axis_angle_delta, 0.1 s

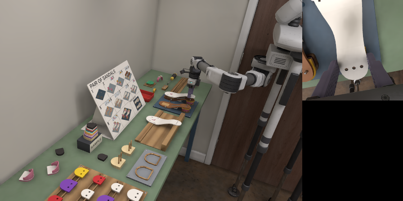R 612 43 73, 0 0 -100, 0 -100 0, 48. Base. Camera 373 1486 761, 29 -83 -47, -92 -38 11

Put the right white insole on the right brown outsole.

position: 0.0 0.0 -0.6; rotation: 0.77 0.63 -0.01 0.5; gripper: 3.8
